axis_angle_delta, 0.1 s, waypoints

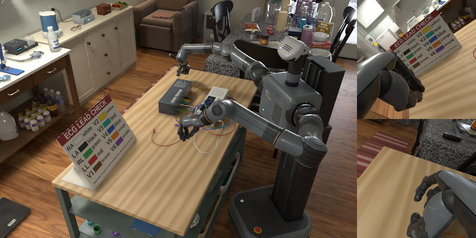R 384 -835 69, 27 -15 -95, -76 -64 -11, 11, tips 17 27 108, 26 66 109, 6 44 75, -13 40 66. L 613 140 292, 16 -11 -98, -84 52 -19, 0, tips 14 -40 122, 24 -49 124, 6 -51 125, -13 -51 121. Base. Camera 917 1182 1129, -20 -80 -57, -97 25 0

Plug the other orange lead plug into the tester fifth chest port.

right position: -0.1 0.1 -4.3; rotation: -0.68 0.19 -0.71 1.4; gripper: 1.2; thumb: -0.1 0.0 0.0; index: 0.0 0.1 0.0; middle: 0.0 0.1 0.0; ring: 0.0 0.0 0.0
left position: 0.0 0.0 0.0; thumb: 0.1 -0.2 0.0; index: 0.0 -0.3 0.1; middle: 0.0 0.1 0.0; ring: 0.0 0.0 0.0
base: 0.0 0.0 0.1
